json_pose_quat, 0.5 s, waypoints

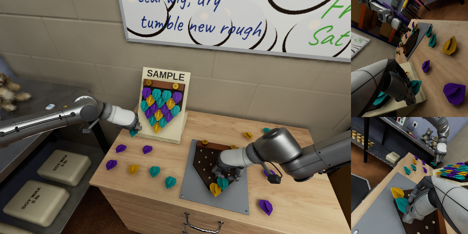R 448 -142 49, -5 -2 -100, 22 98 -3, 1, tips 18 38 121, 20 61 122, 7 49 68, -11 47 60. L 623 235 78, 42 -8 -90, 7 100 -5, 0, tips 18 -40 122, 19 -58 123, 7 -48 68, -11 -46 60. Base. Camera 138 8 635, 72 7 -69, 9 -100 0
{"right": {"position": [0.448, -0.142, 0.049], "rotation": [0.026, -0.109, -0.994, 0.014], "gripper": 0.001, "thumb": [0.018, 0.038, 0.121], "index": [0.020, 0.061, 0.122], "middle": [0.007, 0.049, 0.068], "ring": [-0.011, 0.047, 0.060]}, "left": {"position": [0.623, 0.235, 0.078], "rotation": [0.216, 0.026, 0.975, -0.033], "gripper": 0.000, "thumb": [0.018, -0.040, 0.122], "index": [0.019, -0.058, 0.123], "middle": [0.007, -0.048, 0.068], "ring": [-0.011, -0.046, 0.060]}, "base": [0.000, 0.000, 0.000]}

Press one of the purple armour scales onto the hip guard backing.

{"right": {"position": [0.405, -0.227, 0.075], "rotation": [0.062, -0.070, -0.996, -0.010], "gripper": 0.004, "thumb": [0.018, 0.036, 0.122], "index": [0.019, 0.065, 0.123], "middle": [0.007, 0.047, 0.079], "ring": [-0.011, 0.044, 0.070]}, "left": {"position": [0.566, 0.126, 0.079], "rotation": [0.139, 0.036, 0.989, -0.019], "thumb": [0.019, -0.051, 0.118], "index": [0.021, -0.048, 0.118], "middle": [0.007, -0.048, 0.067]}}
